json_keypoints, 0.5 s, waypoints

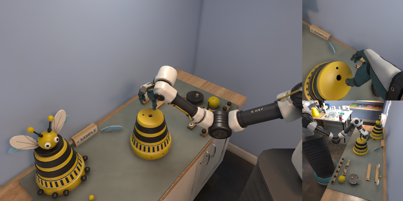R 552 -416 250, 0 0 -100, 64 -77 0, 63, tips 12 6 124, 24 84 125, 6 84 125, -10 41 64, -22 40 57. Base. Camera 522 391 928, 1 -77 -63, -100 -1 -1
{"arm": {"points": [552.3, -416.2, 370.3, 525.1, -384.0, 250.5, 578.4, -448.2, 250.2], "thumb": [11.6, 6.0, 124.0], "index": [23.9, 84.4, 125.4], "middle": [6.0, 84.4, 125.5], "ring": [-10.3, 40.6, 64.3], "little": [-21.9, 39.9, 57.0]}, "base": [0.0, 0.0, 0.000]}

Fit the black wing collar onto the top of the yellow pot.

{"arm": {"points": [553.6, -416.4, 369.7, 526.8, -384.8, 249.9, 579.0, -447.6, 249.5], "thumb": [15.0, 8.1, 125.0], "index": [23.9, 87.4, 125.4], "middle": [5.2, 85.2, 125.4], "ring": [-10.3, 40.5, 65.2], "little": [-21.5, 38.9, 59.5]}, "base": [0.0, 0.1, 0.000]}
